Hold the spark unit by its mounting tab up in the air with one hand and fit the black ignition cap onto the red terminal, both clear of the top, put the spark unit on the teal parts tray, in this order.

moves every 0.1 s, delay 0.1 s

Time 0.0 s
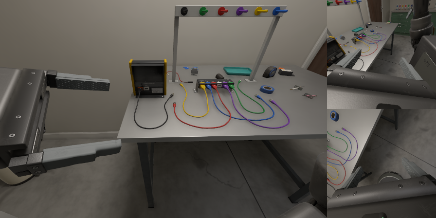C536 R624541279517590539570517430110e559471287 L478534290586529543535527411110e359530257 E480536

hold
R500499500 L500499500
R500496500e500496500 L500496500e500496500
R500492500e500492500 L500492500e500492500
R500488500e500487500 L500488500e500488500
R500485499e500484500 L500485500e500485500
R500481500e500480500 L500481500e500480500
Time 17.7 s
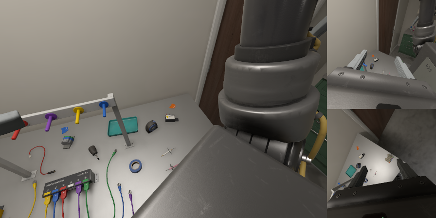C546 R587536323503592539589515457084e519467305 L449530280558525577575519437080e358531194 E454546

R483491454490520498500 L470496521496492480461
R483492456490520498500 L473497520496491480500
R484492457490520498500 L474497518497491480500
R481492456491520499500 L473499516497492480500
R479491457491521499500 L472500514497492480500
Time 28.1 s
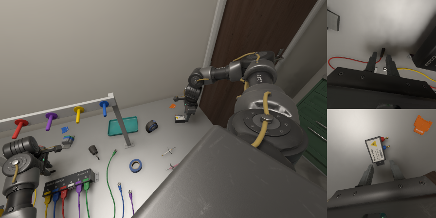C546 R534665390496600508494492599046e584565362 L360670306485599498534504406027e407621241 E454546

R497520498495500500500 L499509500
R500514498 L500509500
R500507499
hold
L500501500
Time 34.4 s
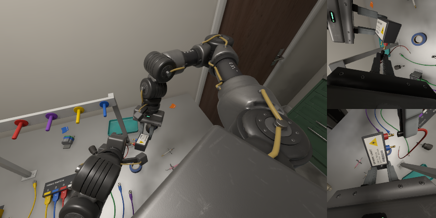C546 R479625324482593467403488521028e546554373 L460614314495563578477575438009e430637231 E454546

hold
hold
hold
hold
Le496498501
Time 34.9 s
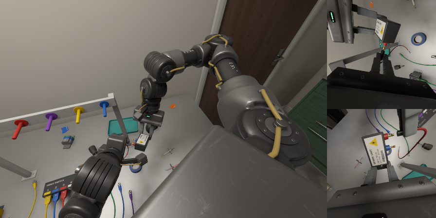C546 R479625324482593467403488521028e546554373 L460614314495563578477575438009e430637231 E454546

Le489496502
Le484493504
Le484493505
L501499499
L502499499500499500500
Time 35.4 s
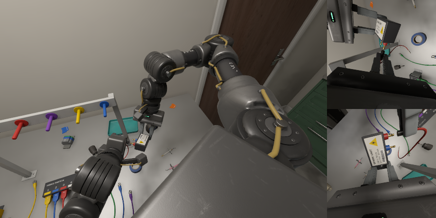C546 R479625324482593467403488521028e546554373 L460614314495563578477575438009e425635232 E454546

L503500499
R500499499 L502500499
L502500499
L503500499501500500500
L505500499502500499500
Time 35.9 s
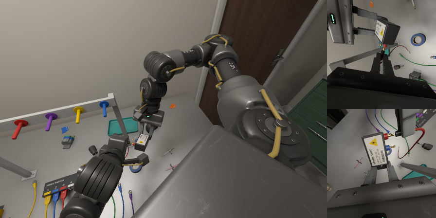C546 R479625324482593467403488521028e546554373 L461614314494563578478575438009e424634234 E454546

L505501499504500499500
R500499500499501499500 L506500498505501499500
R499499500499503499500 L506500499506501499500
R498499500499503499500 L506500499505501498500
R498499500499504499500 L507501499
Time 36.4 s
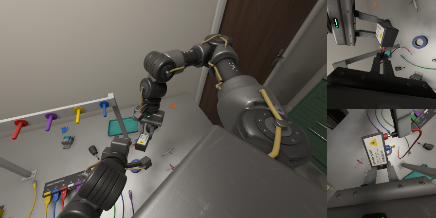C546 R479625324482593467403489521028e546554373 L463614313495558581478579443009e418632233 E454546

L507501498499501500500
R498499500499504499500 L508501498495501501500
L507501499492500501500
L507501499491500501500
L506500499492500501500
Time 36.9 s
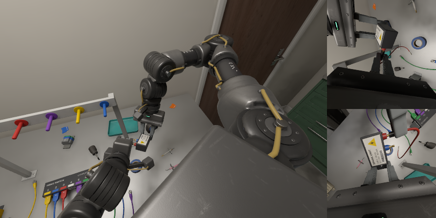C546 R480625324484593466403491522028e546554373 L465614313494560580478577440009e420632235 E454546

R495498500500504500500 L505501499492500501500
R495498500 L505501499492500501500
hold
L506500499500501499500
L505500500505502498500
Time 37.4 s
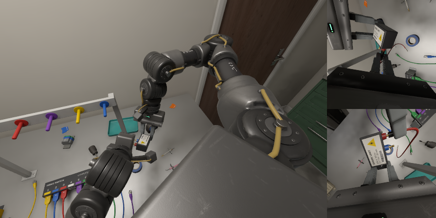C546 R480625324484593467403492523028e546554373 L465614313491569572477568431009e428631239 E454546

L505500500508502497500
R495498500499503500500 L504500499508502497500
L504500499508502497500
L505500499508502498500
L505500500508502498500
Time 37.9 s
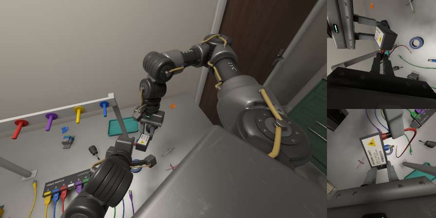C546 R480625324484593467403492523028e545554373 L466614313493561579479576439009e421631236 E454546

L505500499505502498500
L504501499499502499500
L505501499495501500500
R497498500499504500500 L505501499493500501500
L505500499494500501500
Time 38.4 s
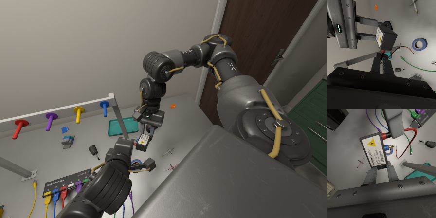C546 R480625324484593467403492523028e546554373 L466614313495557582479580443009e418630235 E454546

L505501499496501500500
L504501499498501499500
hold
hold
hold
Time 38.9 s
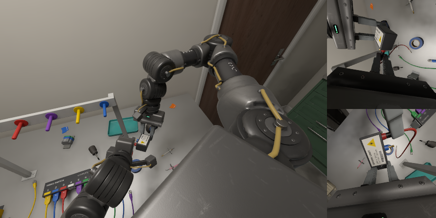C546 R480625324484593467403492524028e545554373 L466614313493562578478575438009e422631236 E454546

hold
hold
hold
R495497501500502502500 L503500499
R495497501500500503500 L501500500
R496497500500499503500 L499500500
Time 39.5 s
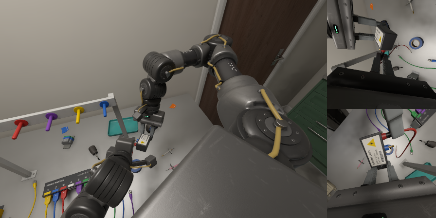C546 R480625324484593467403492524028e545554373 L466614313493562578478575438009e422631236 E454546

R497498500500498503500 L497500500
L495500500
L494500501
hold
hold
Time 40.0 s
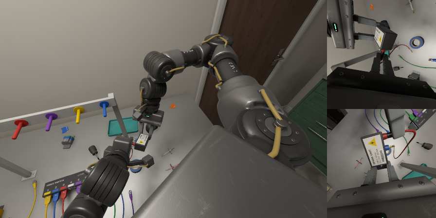C546 R478625325482593467403488522028e546554373 L465614313495562578478575438009e423633235 E454546

R502500499
hold
hold
L500500499
R502500499500498500500 L502500499500499500513
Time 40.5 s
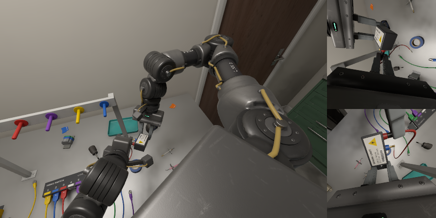C546 R478625325481593467403488522028e546554373 L464614313495563578478575438009e423633234 E454546

hold
L501500500
hold
L501498498
R499499500 L501491489
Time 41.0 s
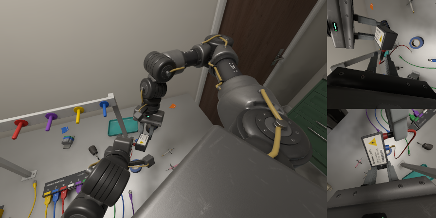C546 R479625324482593467403488521028e546554373 L465614313494563578478575438022e423633235 E454546

R499497505500501501500 L502483480
R498489522501506502500 L500481478500501500500
R499481541501512504500 L499484482
R499476555501516505500 L499491490
R499477560502516505500 L499496497500500500500
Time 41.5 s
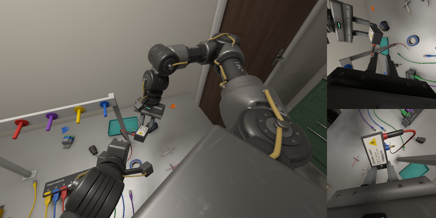C546 R478620335476592470406485530028e552553373 L465607305495562578478575438022e424632237 E454546

R497481562502516505500 L499499500
R493484562503516505500
R488489562503517504500e505494498
R481492561503518502500
R472496558502518501500
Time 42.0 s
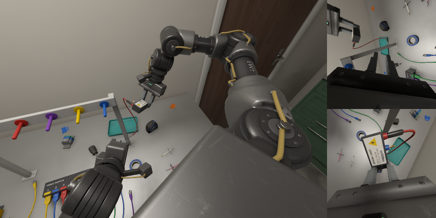C546 R476613361463591480417478551028e562551370 L465607305495562578478575438022e424632236 E454546

R464501553502518499500
R457508546502518496500
R454516537502518494500
R456530523501516491500
R461542510501515489500
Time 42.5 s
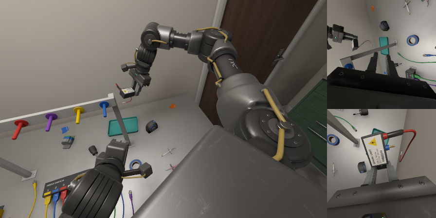C546 R457616387463593494437480575028e543549373 L465607305495562578478575438022e424632236 E454546

R470553497500513488500
R477557489499511488500
R485559482498509488500
R489558478498508488500
R492557476499507488500
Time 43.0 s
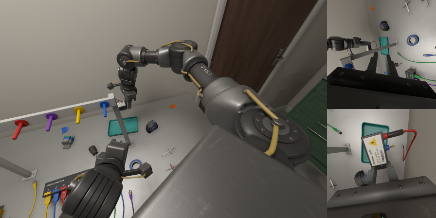C546 R446639386480598498449492585027e516558370 L465607305495562578478575438022e424632236 E454546

R494553476499506489500
R496542482499504492500
R498530489499503495500
R499515496
hold
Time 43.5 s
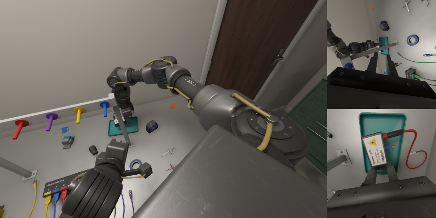C546 R443663377497600497456501590028e500571364 L465607305495562578478575438022e424632236 E454546

hold
R501499499
hold
hold
hold
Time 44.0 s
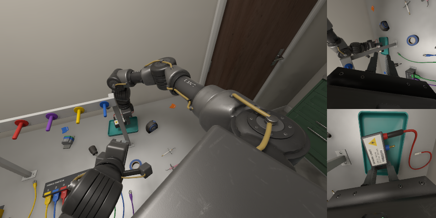C546 R443663376497600497456501590028e500572363 L465607305495562578478575438022e424632236 E454546

hold
hold
hold
hold
hold
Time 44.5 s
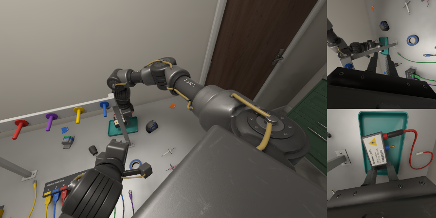C546 R443663376497600497456501590028e500572363 L465607305495562578478575438022e424632236 E454546

hold
hold
hold
R499511500
R499521500
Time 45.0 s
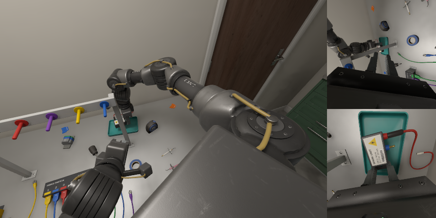C546 R443663376497600497456501590028e500572363 L465607305495562578478575438022e424632236 E454546

R499524499
R499517500501500501500
R499512499
R500509500
hold
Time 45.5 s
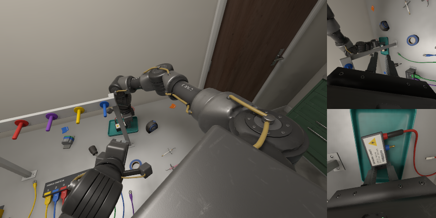C546 R443672376496600497456501590028e498577361 L465607305495562578478575438022e424632236 E454546

R500502500
hold
hold
hold
hold
hold
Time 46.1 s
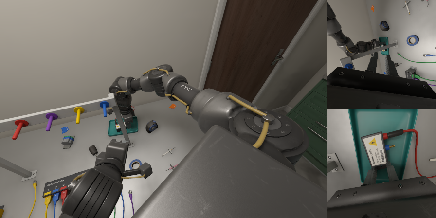C546 R443673376496600497456501590028e497578361 L465607305495562578478575438022e424632236 E454546

R500501499500500500510
R500501499500500500509
hold
hold
R500498500
R502487501
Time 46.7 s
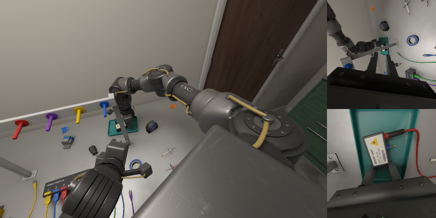C546 R443674376496600498456500590036e497578361 L465607305495562578478575438022e424632236 E454546

R504473502499500501513
R510461504498500504500
R516457505497500508500
R523456508495500512500
R525459509494500514500
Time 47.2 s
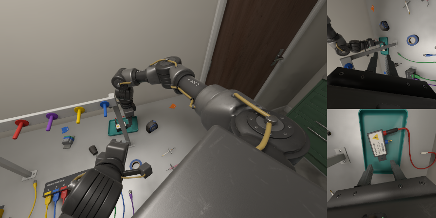C546 R446661378491600496456500590050e507571367 L465607305495562578478576438022e425632237 E454546

R523466509495500513500
R517475506496499510500
R508485502
R502494500
hold
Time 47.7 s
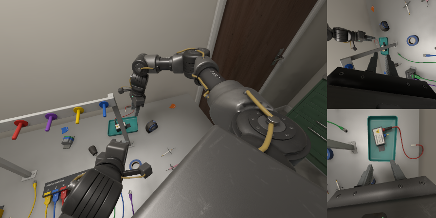C546 R455646381474596489456498590050e530565372 L465607305495562578478575438022e424632236 E454546

R500501500
hold
hold
hold
hold
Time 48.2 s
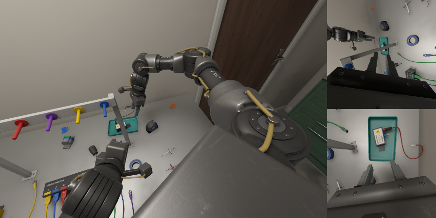C546 R455646381474596489456499590050e530565372 L465607305495562578478575438022e424632236 E454546

hold
hold
hold
hold
hold
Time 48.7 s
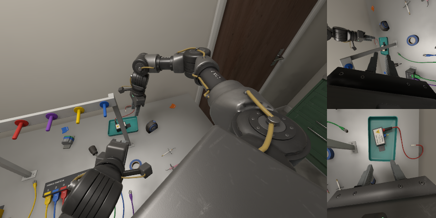C546 R455646381474596489456499590050e530565373 L465607305495562578478575438022e424632236 E454546

hold
hold
hold
hold
hold
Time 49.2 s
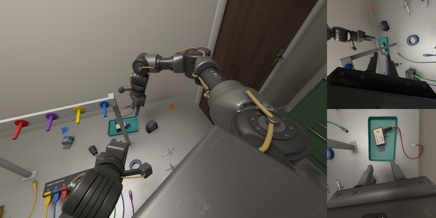C546 R455646381474596489456499590050e530565373 L465607305495562578478575438022e424632236 E454546

done
